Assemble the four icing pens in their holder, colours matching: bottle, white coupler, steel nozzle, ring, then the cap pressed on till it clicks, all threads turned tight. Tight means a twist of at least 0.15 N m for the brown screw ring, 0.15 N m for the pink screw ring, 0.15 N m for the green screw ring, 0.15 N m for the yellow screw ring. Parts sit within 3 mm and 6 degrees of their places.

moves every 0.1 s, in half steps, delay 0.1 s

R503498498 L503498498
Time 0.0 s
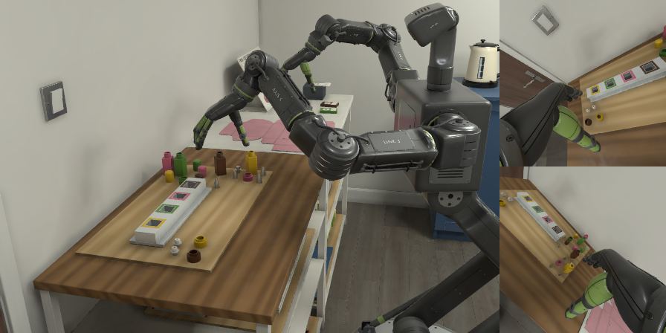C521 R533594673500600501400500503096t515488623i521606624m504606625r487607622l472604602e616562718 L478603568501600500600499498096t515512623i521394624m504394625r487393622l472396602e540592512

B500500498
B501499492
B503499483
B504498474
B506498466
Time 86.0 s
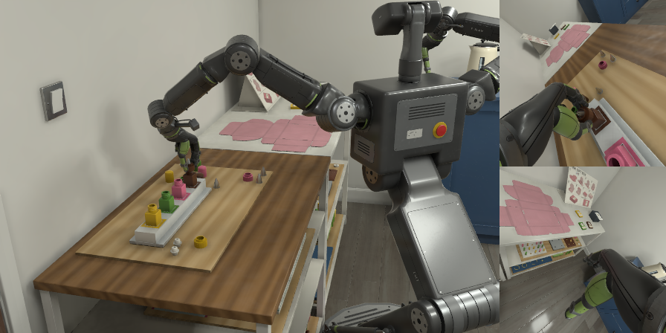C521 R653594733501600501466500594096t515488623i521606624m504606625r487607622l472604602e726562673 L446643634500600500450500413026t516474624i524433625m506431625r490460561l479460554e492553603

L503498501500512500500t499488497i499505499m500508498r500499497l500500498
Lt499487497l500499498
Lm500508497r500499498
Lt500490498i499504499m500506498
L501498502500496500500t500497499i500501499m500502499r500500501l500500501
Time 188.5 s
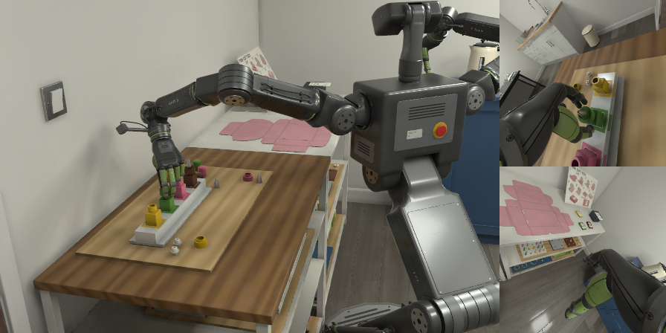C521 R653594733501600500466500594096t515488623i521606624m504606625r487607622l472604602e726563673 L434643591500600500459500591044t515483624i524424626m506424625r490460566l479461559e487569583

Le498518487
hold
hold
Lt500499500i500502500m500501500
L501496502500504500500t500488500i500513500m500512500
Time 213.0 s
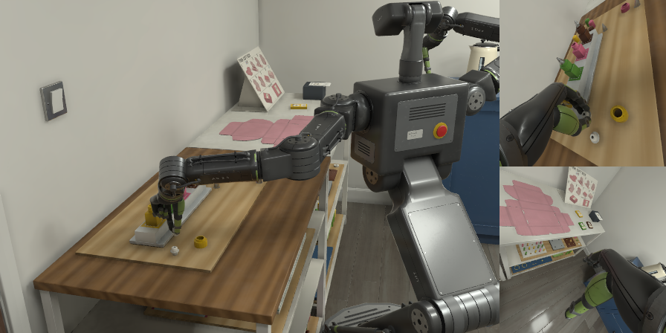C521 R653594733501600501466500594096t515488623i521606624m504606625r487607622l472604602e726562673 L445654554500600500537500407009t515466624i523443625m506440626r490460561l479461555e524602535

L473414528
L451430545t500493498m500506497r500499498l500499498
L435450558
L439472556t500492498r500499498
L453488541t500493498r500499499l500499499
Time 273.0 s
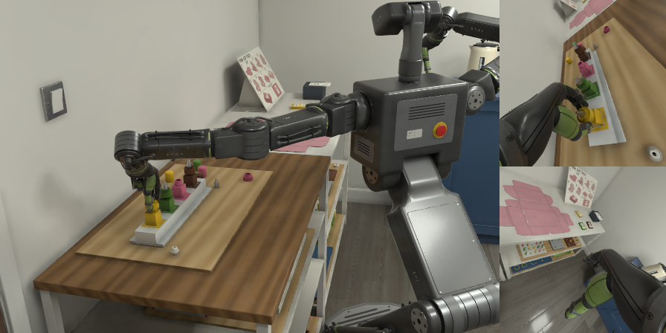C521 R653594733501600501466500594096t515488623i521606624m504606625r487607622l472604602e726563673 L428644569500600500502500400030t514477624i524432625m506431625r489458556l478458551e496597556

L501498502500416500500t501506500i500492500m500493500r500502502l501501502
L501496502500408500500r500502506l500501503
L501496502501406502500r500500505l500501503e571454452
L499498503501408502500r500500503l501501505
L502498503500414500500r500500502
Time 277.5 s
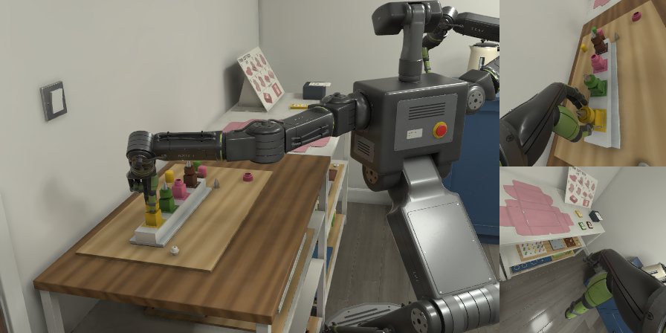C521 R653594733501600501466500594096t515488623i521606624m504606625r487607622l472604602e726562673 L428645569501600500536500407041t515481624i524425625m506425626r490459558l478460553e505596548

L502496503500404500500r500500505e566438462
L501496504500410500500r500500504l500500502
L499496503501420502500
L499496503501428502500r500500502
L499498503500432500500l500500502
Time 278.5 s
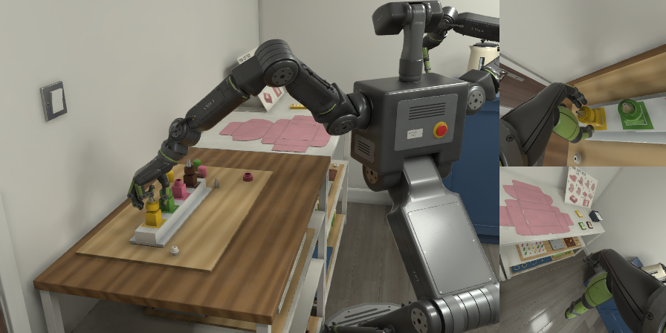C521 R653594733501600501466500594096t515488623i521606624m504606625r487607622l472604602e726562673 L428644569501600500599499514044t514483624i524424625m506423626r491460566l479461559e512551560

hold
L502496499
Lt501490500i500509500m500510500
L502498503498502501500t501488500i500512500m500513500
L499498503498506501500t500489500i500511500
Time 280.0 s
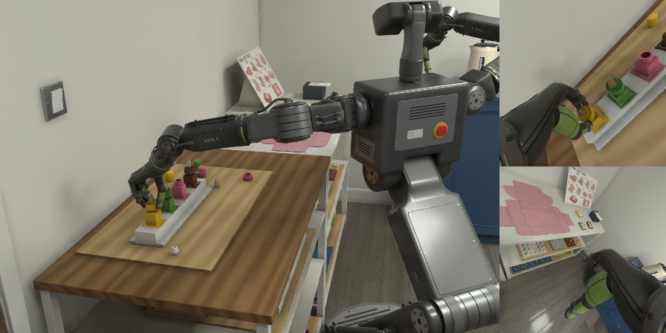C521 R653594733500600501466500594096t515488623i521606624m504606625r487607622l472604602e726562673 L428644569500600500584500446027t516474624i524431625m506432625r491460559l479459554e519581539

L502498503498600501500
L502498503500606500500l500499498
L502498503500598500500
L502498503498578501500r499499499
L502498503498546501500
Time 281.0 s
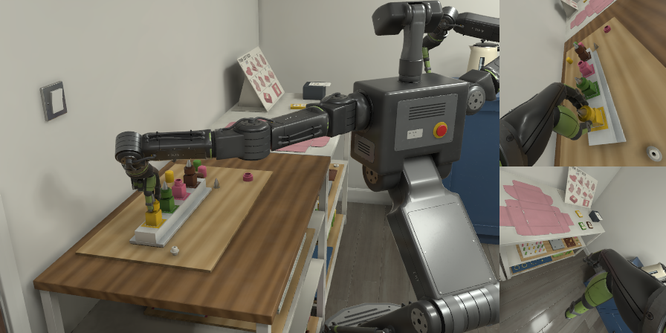C521 R653594733501600501466500594096t515488623i521606624m504606625r487607622l472604602e726563673 L428645569500600501498501400027t515474624i524431625m506433625r490457556l478458551e497597556

L501498502499498498500t500495499i500503499m500502499r500501500
L501498502500492500500t500501500i500499500m500499500
L502498503500476500500t500503500i500497500m500497500
L503498501500458500500t500504500i500495500m500495500e542496455
L503498501500436500500t500507500i500493500m500492500r500502503l500501501
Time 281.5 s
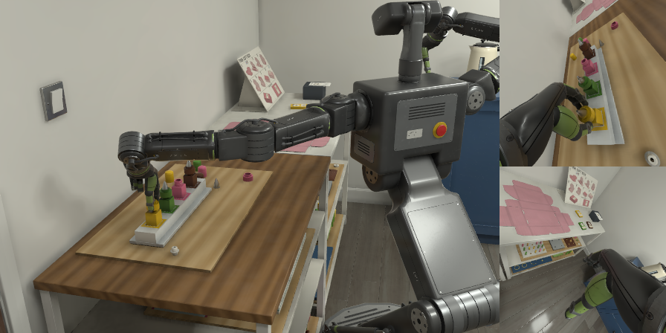C521 R653594733501600501466500594096t515488623i521606624m504606625r487607622l472604602e726562673 L428645569500600500511500401032t515477624i524429625m506430625r490458556l478458551e499597553

L501498502500416500500i500495500m500494500r500502506l501502505
L501496502500406500500r500501505l500501504e578460445
L501496504500406500500t500501500r500500503l500501503
L501496504500412500500r500500502l500500502
L499496503501418502500r500500502
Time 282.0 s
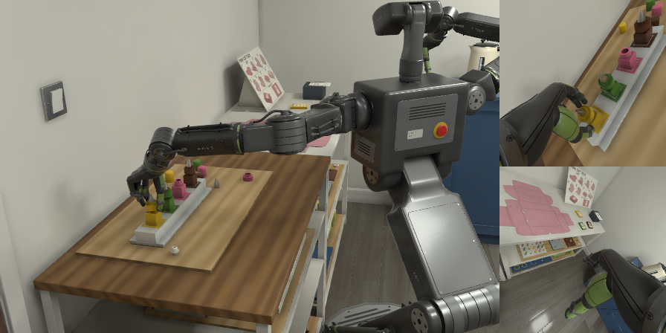C521 R653594733501600501466500594096t515488623i521606624m504606625r487607622l472604602e726562673 L429645569501600500578499437044t515483624i524423625m506423625r490460561l478460556e517588539

L499498503501426502500r500500502l500500502
L499498503500432500500r500500502
L499498503500452500500r500500502l500500502
L501498504r500500502
hold
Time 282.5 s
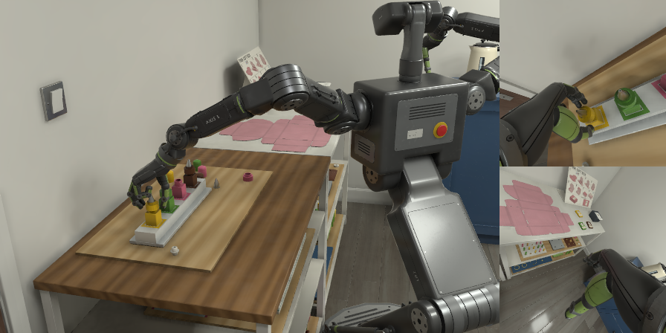C521 R653594733501600501466500594096t515488623i521606624m504606625r487607622l472604602e726562673 L428644569500600500599500489044t515483624i524423625m506423625r490460565l478460559e517563547

Ll501501501
hold
hold
L499498503500502500500t500493500i499507500m500507500
L499498503500504500500t500488500i499512500m500512500
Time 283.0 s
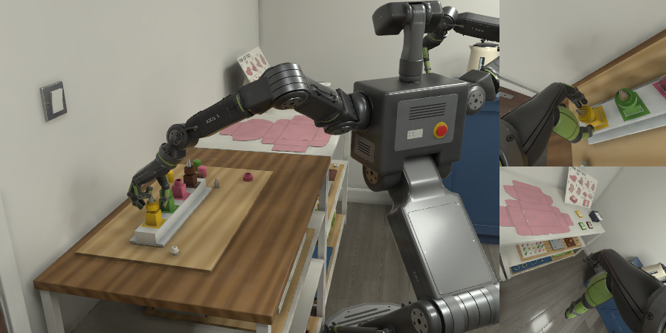C521 R653594733501600501466500594096t515488623i521606624m504606625r487607622l472604602e726562673 L428644569500600500599500489044t515483624i524424625m506424625r490460566l479461560e517562548

L501498502500508500500t500489500i500512500m500512500
L501498502500512500500t500499500i500501500m500501500
L501498502500520500500t501491498i499502499m500501498r500500499l500499498
L501498502500532500500t501483495i499506498m500505497r500500497l500500497
L501498502500552500500t501480494i499509497m500508496l501500497
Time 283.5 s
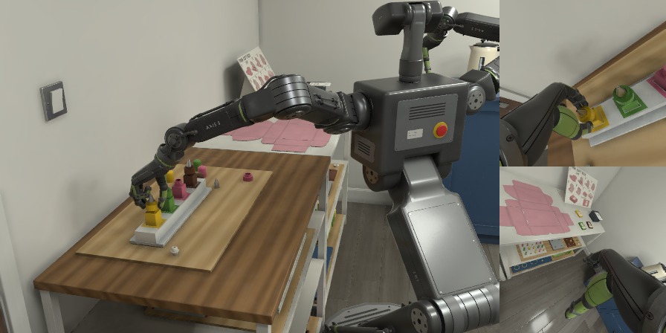C521 R653594733501600501466500594096t515488623i521606624m504606625r487607622l472604602e726562673 L428644569500600500597500476029t515475624i524431626m506431625r490460565l479461559e519568544

L499498503498568501500t501480494i499512496m500511496r500500497l501500497
L501498504498580501500r500500497
L502498503498588501500i498512497l500500498
L502498503500592500500r500500497l500500498
L501498502500594500500
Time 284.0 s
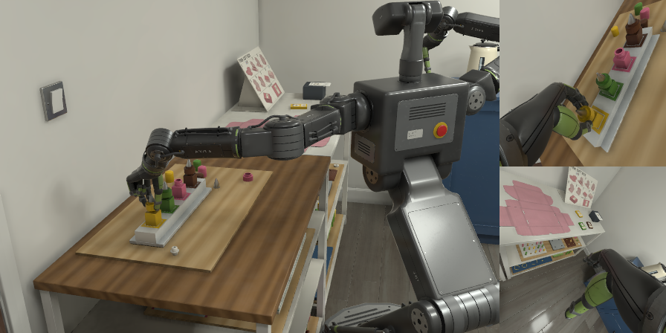C521 R653594733500600501466500594096t515488623i521606624m504606625r487607622l472604602e726562673 L428645569500600500560500420027t516474624i524432625m506432625r491460561l479461555e515592540

L502498503498588501500m500510497r500499497l500499498
L502498503498576501500
L502496503500552500500
L502498503500524500500r499499499l500499499
L504498502
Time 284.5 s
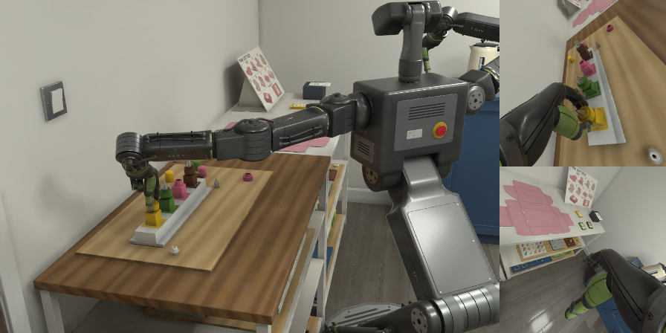C521 R653594733501600501466500594096t515488623i521606624m504606625r487607622l472604602e726562673 L428645569500600501499501400027t516474624i524432625m506433625r491459558l479460552e497597555

hold
Lr500499499l500499499
hold
L501498502499498498500t500490498i499505499m500505499
L501498502499496498500t500499500i500500501m500501500r500501501l500501501
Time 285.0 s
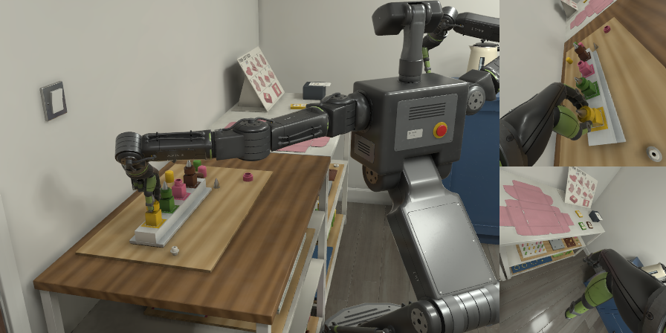C521 R653594733501600501466500594096t515488623i521606624m504606625r487607622l472604602e726562673 L428645569500600501498501400027t516474624i524432625m506433625r490458556l478458551e497597556

L501498502500486500500t500502500i500498500m500498500
L501498502498468501500t500504500i500496500m500496500e534496460
L501498502498446501500t500507500i500492500m500492500r500500502l500500502
L501498502500424500500i500493500m500493500r500501504l501501504
L501498502500410500500i500496500e578472440
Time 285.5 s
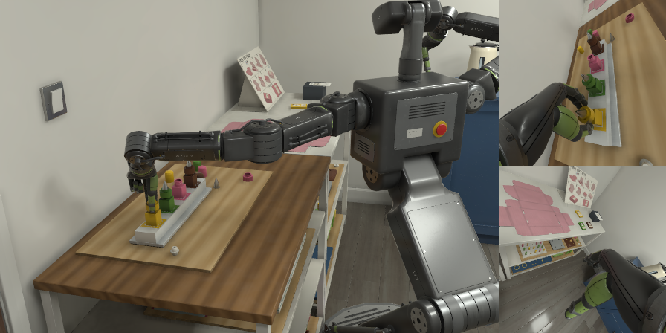C521 R653594733501600501466500594096t515488623i521606624m504606625r487607622l472604602e726562673 L428645569500600500529499404039t515480624i524426626m507426625r490459558l478459553e503596549

L501496502500404500500l500500503
L502496503501410502500r500500502l500500503
L499496503501416502500r500500502l500500502
L499498503501420502500r500500502
L499498503500428500500r500500502l500500501e496384541
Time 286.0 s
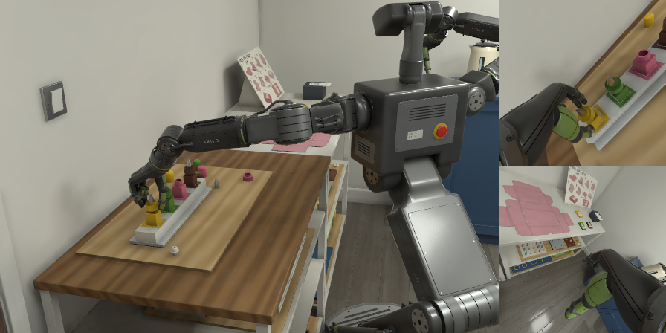C521 R653594733501600501466500594096t515488623i521606624m504606625r487607622l472604602e726563673 L428645568500600500590500456045t515483624i524423626m507423625r490460563l478460558e519582539

L501498504502440499500r500500502
L501498504503466501500r500500502
Lr500500502l501501501
hold
hold
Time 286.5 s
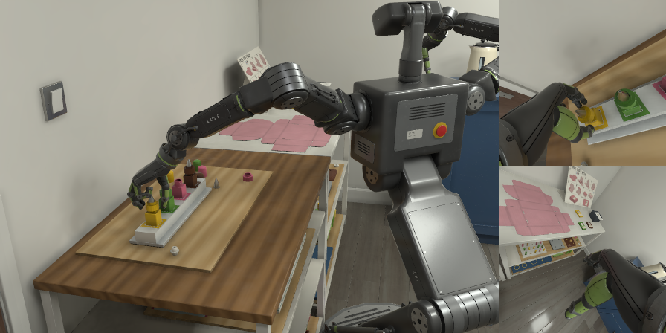C521 R653594733501600501466500594096t515488623i521606624m504606625r487607622l472604602e726562673 L428645569500600501599500489045t515483624i524423626m507423625r490460566l478460559e517563548

hold
Lt500499500i500502500m500501500
L501498504500502500500t500488500i500513500m500512500
L499498503500506500500
L501498502498508501500t500489500i500506500m500511500
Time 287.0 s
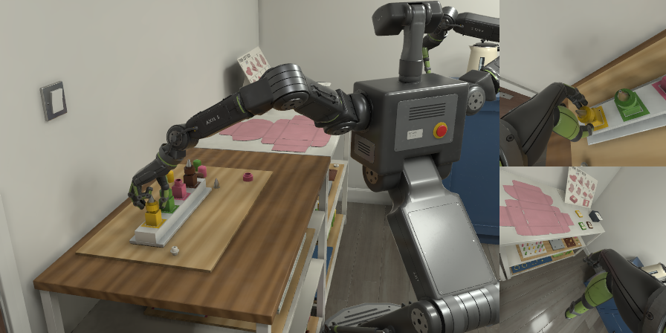C521 R653594733501600501466500594096t515488623i521606624m504606625r487607622l472604602e726562673 L428645569500600501599500488032t515477624i524430626m507430626r490460566l479461560e517563548

L501498502498510501500t500498499i500502499m500502499
L501498502499520498500t501489497i499506498m499504497r500500498l500500498
L499498503499534498500t501481494i498510497m499508496r500500497
L499498503500552500500t501478493i498511497m499510496l501500497
L501498502501566502500t501479494i499512497m500511497r500500497
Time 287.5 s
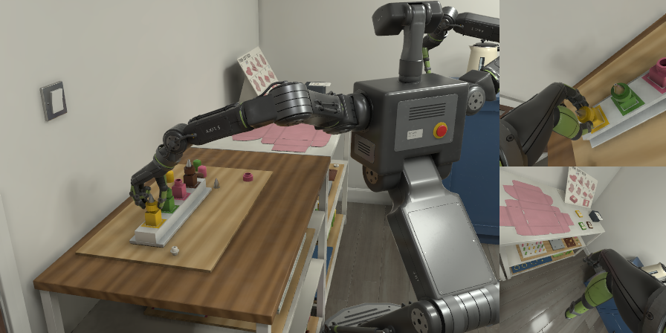C521 R653594733501600501466500594096t515488623i521606624m504606625r487607622l472604602e726562673 L428645569501600500595499467027t516475624i524433625m506432625r490460564l479461558e519572542

L501498502501580502500r500500497l501499497
L501498502498588501500t500480494r500500497
L502498503498594501500r500500497l500500498
L502498503498596501500r500500497l500500498
L501498502498588501500
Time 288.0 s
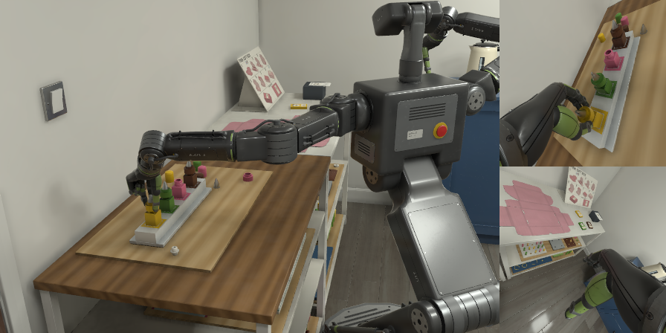C521 R653594733501600501466500594096t515488623i521606624m504606625r487607622l472604602e726562673 L428645569500600501545501411027t515475624i525434626m506432626r491460560l479460554e512595542

L503498501498574501500m500511496r500499498l500499498
L504496502500552500500
L504496502499526498500
Lt501479494r499499499l500499499
hold
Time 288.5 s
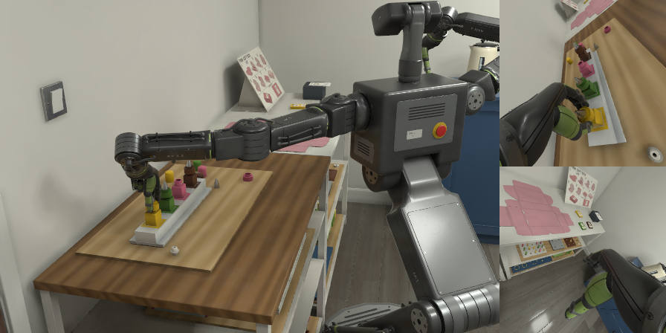C521 R653594733501600501466500594096t515488623i521606624m504606625r487607622l472604602e726563673 L428645569500600501498501400027t515475624i525434625m507432626r491459557l479459552e497597556

L501498502
Lt502479494r500499499
hold
hold
L501498502498496501500t501489498i499505499m500505498
L501496502498490501500t499500500i499500500m500501500
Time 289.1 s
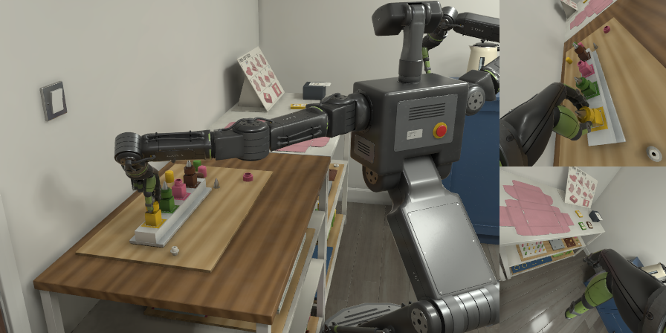C521 R653594733501600501466500594096t515488623i521606624m504606625r487607622l472604602e726563673 L428645569500600501498501400027t515475624i525434625m507432626r490458556l478458551e496597556

L501496502500476500500t500502500i500498500m500498500e524494474
L501498502500460500500t500504500i500496500m500496500
L501498502500436500500t501507500i500490500m500491500r500501502l500501501
L501498502500416500500r500502506l501503503
L501496502500408500500t500503500i499495500m499496500r500500505l500502505e577462446
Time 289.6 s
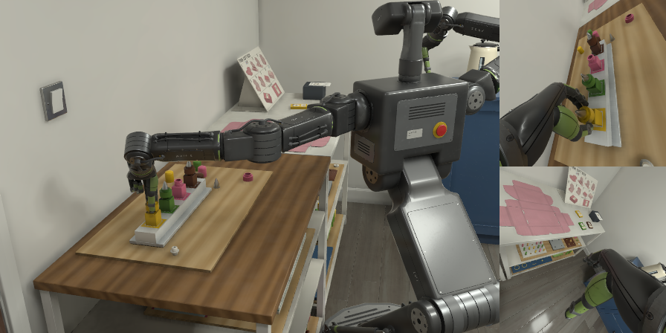C521 R653594733501600501466500594096t515488623i521606624m504606625r487607622l472604602e726562673 L428645569500600500529500404037t515480624i524429626m507427626r490458557l478459551e505596547

L502496503500406500500r500500503l500501503
L502496503500412500500r500500502l500500502
L499496503501418502500r500500502l501500502
L499498503501424502500r500500502
L499498503501432502500r500500502l500500502
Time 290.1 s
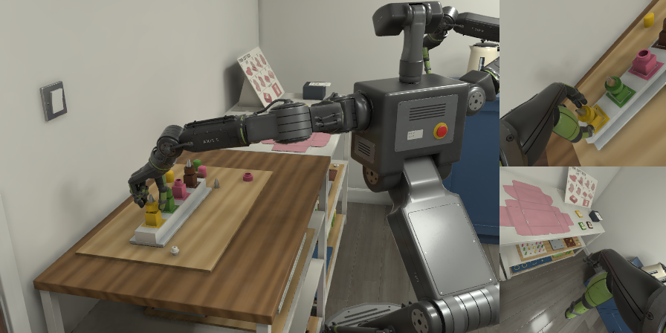C521 R653594733501600501466500594096t515488623i521606624m504606625r487607622l472604602e726562673 L428645568501600500590499456044t515483624i524424626m506423626r490459563l478461556e519579540

L501498504502454499500r500500502l500500502
L501498504502480499500r500500502
Ll500500502
hold
hold
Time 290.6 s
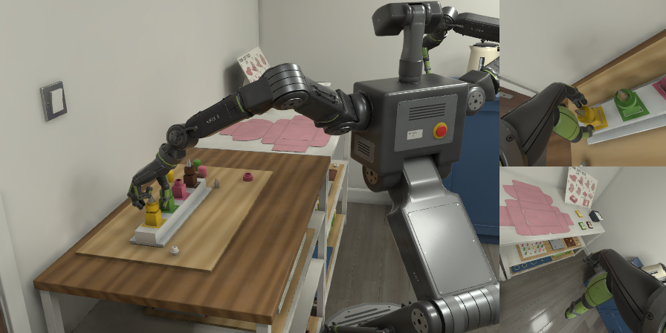C521 R653594733501600501466500594096t515488623i521606624m504606625r487607622l472604602e726563673 L428645569500600500599500489044t515483624i524424626m506423626r490459566l479461559e517563548

L499498503
hold
L498498504
hold
hold
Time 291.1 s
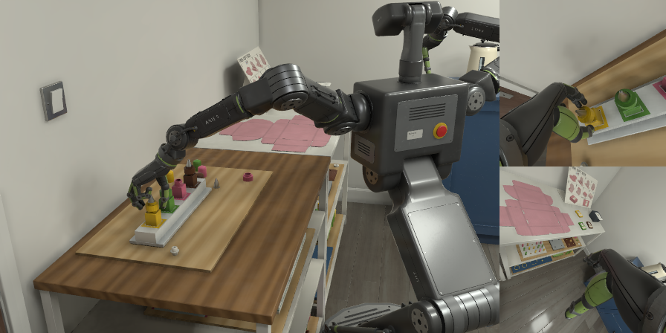C521 R653594733501600501466500594096t515488623i521606624m504606625r487607622l472604602e726563673 L428645569500600500599500489044t515483624i524424626m506423626r490459566l478461560e517563548

Lt500499500i500502500m500502500
L501498502498502501500t500488500i500513500m500513500
L501498502498506501500
L502498503500508500500t500489500i500507499m500506499
L502498503500510500500t501496499i500504499m500503499
L501498502500520500500t502485496i499509498m500507497r500500498l501500498
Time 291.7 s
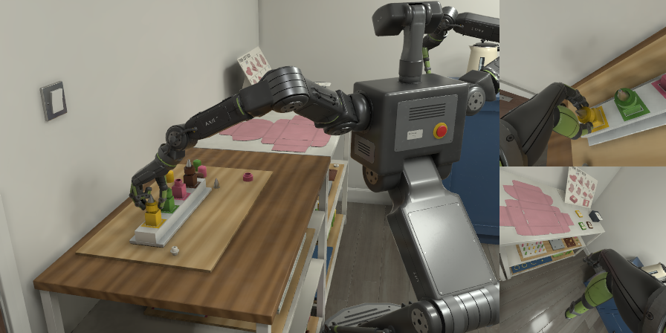C521 R653594733501600501466500594096t515488623i521606624m504606625r487607622l472604602e726563673 L428645569500600500599500486029t515477625i524433626m506432626r490459566l478461560e518565547

L499498503500534500500t502476492i498514496m500513495r500500497
L502498503500552500500t502472490i498515495m500513494l501500497
L502498503500568500500t502472491i498517495m499514495r500500497l501500497
L501498502500580500500t502474491i498516495m499513495r500500497
L501498502498592501500t501480495i498512497m500510497r500500497l501500498
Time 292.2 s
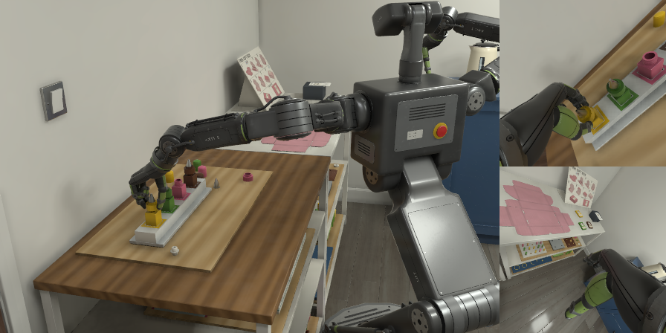C521 R653594733500600501466500594096t515488623i521606624m504606625r487607622l472604602e726563673 L428645569501600500587500450026t515475624i524433626m506434625r490459563l479461557e519583539

L502498503499594503500t501479494i498513497r500500497l500500498
L504498502499584503500t501478493l500500498
L504498502500564500500t501475492i497515495m499512495r500499497l500500498
L504498502499532498500t501473491i497516495m499513495l500499498
Lt500472491
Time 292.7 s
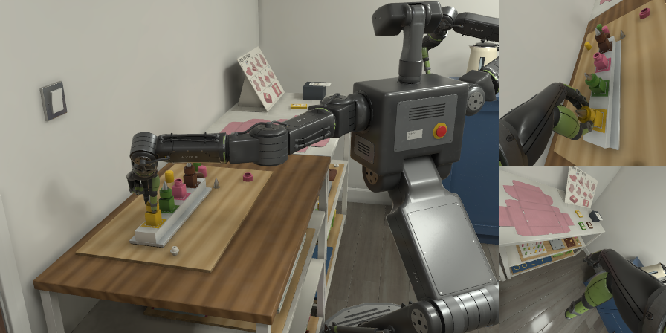C521 R653594733501600501466500594096t515488623i521606624m504606625r487607622l472604602e726563673 L428645569500600501529501404026t517475624i525433626m506434626r491459559l479461553e506597547

L504496502498502501500r499499499l500499499
Lt499472491r499499499l500499499
hold
L504498502500508500500
L503498501499530498500
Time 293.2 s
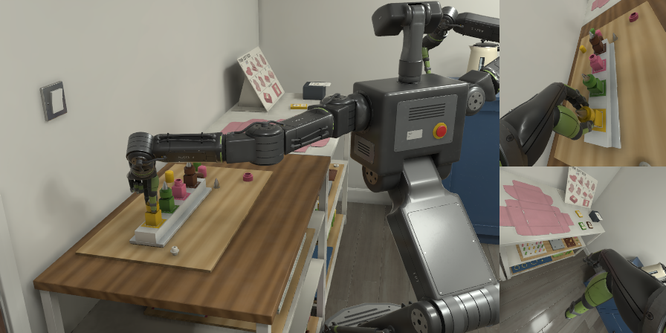C521 R653594733501600501466500594096t515488623i521606624m504606625r487607622l472604602e726563673 L428645569500600501525501403026t517475624i524433626m505435625r490458557l478459551e505597548

L503498501499540498500t498472490m501512495r500499499l500499499
L502500503500526500500
L504498502498510501500t495473491i498517495
hold
hold
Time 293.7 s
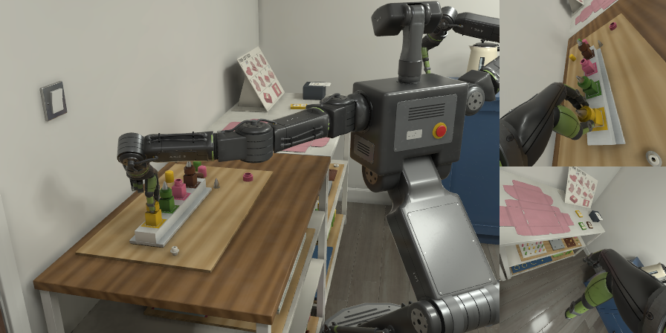C521 R653594733501600501466500594096t515488623i521606624m504606625r487607622l472604602e726563673 L428645569500600501505501400025t519475624i524433626m506435625r490457556l478458551e499597554

L503500501499524498500
L503500501499544498500t494473491m500511496
L504500502500534500500
Lt492473491
hold
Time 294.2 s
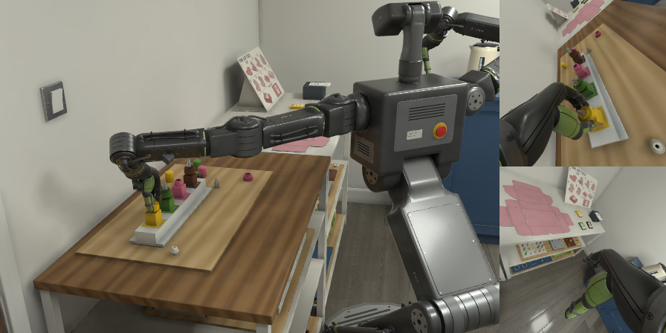C521 R653594733501600501466500594096t515488623i521606624m504606625r487607622l472604602e726563673 L428645569500600501485501401025t520475624i524434626m505436625r490457556l478458551e492597562

L504498499
Lt490473491i497516495m501510496
hold
Lt494481494i498512496m501508497
Lt497493498i500504499m500503499
Lt500501500i501499500m500499500
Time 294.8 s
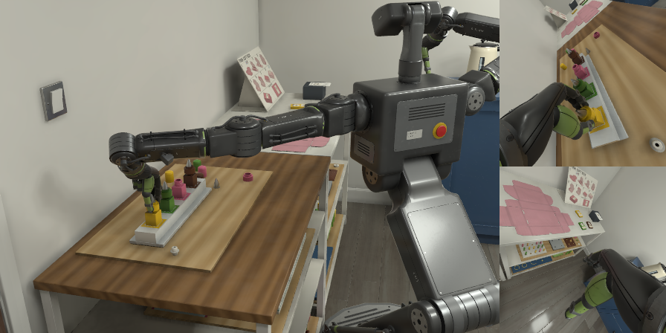C521 R653594733501600501466500594096t515488623i521606624m504606625r487607622l472604602e726563673 L428645569500600501484501401025t520475624i524433626m505435625r490457556l478458551e491597563

L506498501497502499500t500503500i501497500m500497500
Lt499505500i500495500m500495500
Lt497509500i500490500m501488500r500502504l500502504
Lt496507500i499493500r500501503l500501503
Lt496503500i499496499m501494500r500502507l501502506
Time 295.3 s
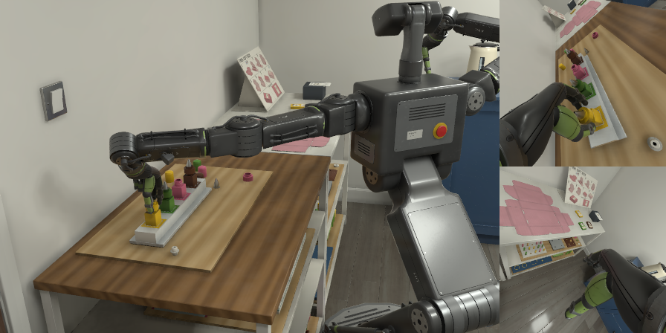C521 R653594733501600501466500594096t515488623i521606624m504606625r487607622l472604602e726563673 L429645569500600500484500401042t519482625i524425626m505426626r490458558l478459552e492597562

L499498503t497499500r500501504l501501502
Ll500500502
Lr500500502l500500502
Li500501500r500500502
L501498502500496500500r500500502
L501498502500486500500m501501500r500500502l501500502
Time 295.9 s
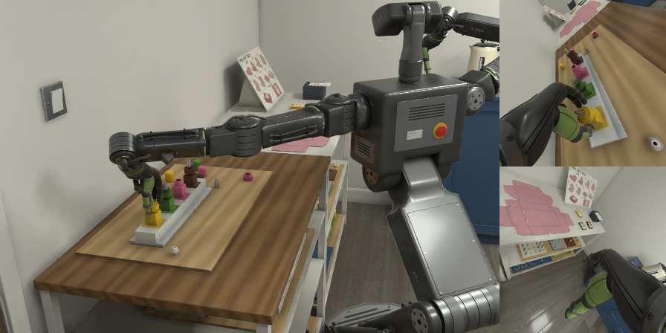C521 R653594733501600501466500594096t515488623i521606624m504606625r487607622l472604602e726563673 L429645569500600500483500401045t515483625i523423625m506423626r490460564l478460557e491597563

L501498502500474500500r500500502e533498456
L501496502500448500500
Re500500500 L501496502500422500500e580492415
L501496502500406500500
L502496503500398500500
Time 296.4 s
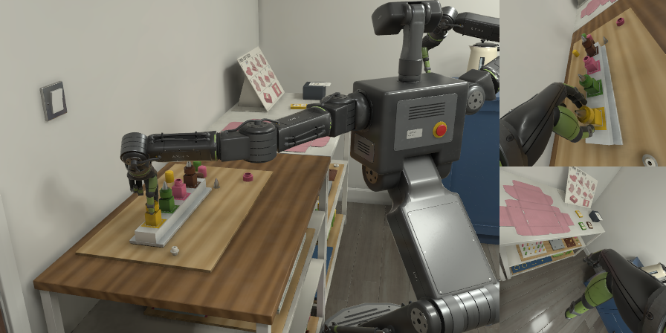C521 R653594733501600501466500594096t515488623i521606624m504606625r487607622l472604602e726563673 L428646569501600500522500402044t515483625i523424625m507424626r490460566l479461559e503596549

L501496504501398502500
L499496506501406502500e554424476
L498496504501416502500
L499498503501426502500
L499498503500434500500
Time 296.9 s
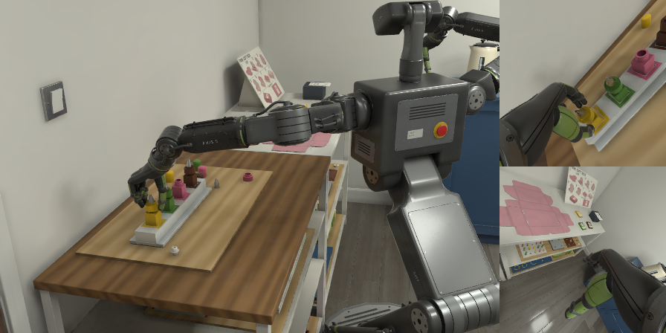C521 R653594733501600501466500594096t515488623i521606624m504606625r487607622l472604602e726562673 L428645569501600500589499454044t515483625i523424625m507424626r490460566l479460559e519580539

L499496503500440500500
L499498503500440500500e465392591
L501498502502442499500
L501500502502444499500e456426614
L500498500500462500500
